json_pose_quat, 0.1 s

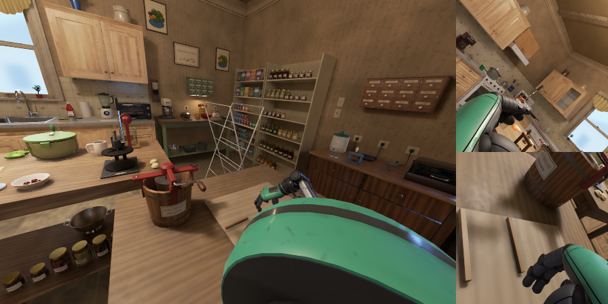R 180 -682 891, 6 -10 -99, 94 33 2, 30, tips 15 24 125, 24 69 125, 6 70 125, -10 41 66, -21 39 59. L 529 255 1245, 83 -54 9, -51 -82 -25, 96, tips 15 12 123, 21 -106 124, 4 -106 125, -13 -107 122, -28 -104 102. Base. Head -60 18. Camera 75 -81 1386, 45 -82 -35, -86 -50 7
{"right": {"position": [0.180, -0.682, 0.891], "rotation": [0.053, 0.578, 0.814, -0.025], "gripper": 0.030, "thumb": [0.015, 0.024, 0.125], "index": [0.024, 0.069, 0.125], "middle": [0.006, 0.070, 0.125], "ring": [-0.010, 0.041, 0.066], "little": [-0.021, 0.039, 0.059]}, "left": {"position": [0.529, 0.255, 1.245], "rotation": [0.119, 0.617, -0.273, 0.729], "gripper": 0.096, "thumb": [0.015, 0.012, 0.123], "index": [0.021, -0.106, 0.124], "middle": [0.004, -0.106, 0.125], "ring": [-0.013, -0.107, 0.122], "little": [-0.028, -0.104, 0.102]}, "base": [0.000, 0.000, 0.000], "head": [-1.048, 0.320]}

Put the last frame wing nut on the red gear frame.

{"right": {"position": [0.165, -0.685, 0.864], "rotation": [0.026, 0.558, 0.829, -0.012], "thumb": [0.016, 0.024, 0.125], "index": [0.024, 0.068, 0.125], "ring": [-0.010, 0.041, 0.065]}, "head": [-1.046, 0.320]}
